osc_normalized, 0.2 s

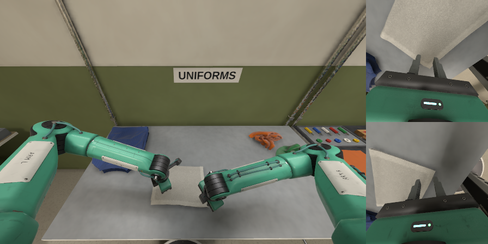R 349 -112 880, 12 2 -99, -88 -47 -12, 34. L 405 99 895, 7 4 -100, -88 -47 -8, 34. Base. Head 0 40. Camera 141 0 1536, 76 0 -64, 0 -100 0

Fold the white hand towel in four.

[0.018, 0.000, 0.000, -0.026, 0.018, 0.210, 0.37, 0.118, -0.117, 0.016, -0.010, 0.028, 0.206, 0.38, 0.000, 0.000, 0.000, 0.000, 0.000]
